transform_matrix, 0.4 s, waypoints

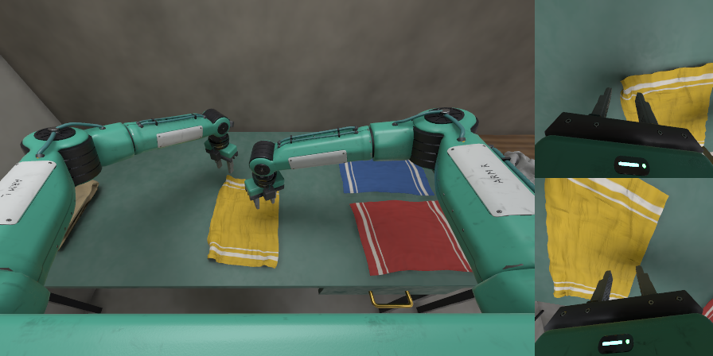R 527 8 902, 1 0 -100, 40 -92 0, 44. L 701 164 886, 1 0 -100, -49 -87 0, 44. Base. Head 0 50. Camera 130 0 1504, 64 0 -77, 0 -100 0
right matrix: 0.915 0.403 0.009 0.527 0.403 -0.915 0.002 0.008 0.009 0.002 -1.000 0.902; gripper: 0.044
left matrix: 0.874 -0.485 0.005 0.701 -0.486 -0.874 0.002 0.164 0.003 -0.004 -1.000 0.886; gripper: 0.044
base: 0.000 0.000 0.000
head: -0.001 0.873

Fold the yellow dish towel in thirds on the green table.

right matrix: 0.787 0.616 0.004 0.645 0.616 -0.787 -0.006 -0.032 -0.001 0.007 -1.000 0.871; gripper: 0.041
left matrix: 0.682 -0.731 0.010 0.702 -0.731 -0.682 0.000 0.161 0.007 -0.007 -1.000 0.867; gripper: 0.040
head: -0.001 0.875
